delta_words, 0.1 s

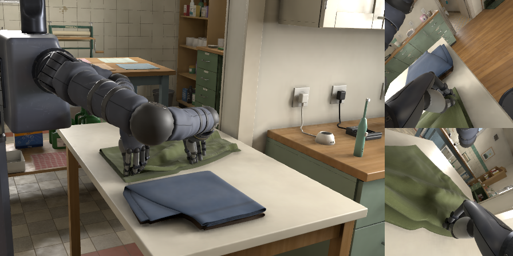R 24 482 1287, 13 97 22, -40 -15 91, 0, tips 12 49 122, 21 45 124, 2 49 126, -13 47 122, -28 49 109. L -164 476 1155, -2 100 4, -47 -5 88, 0, tips 14 -37 125, 22 -49 125, 4 -49 126, -13 -48 122, -27 -49 109. Base. Camera 502, 1 28 96, 100 -5 0

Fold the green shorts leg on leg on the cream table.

Rt509534478i497479488m504486492r500500500l500500500 L right 1 near 1t501488496i498505498m500502498r500498500l499497500 B500500500
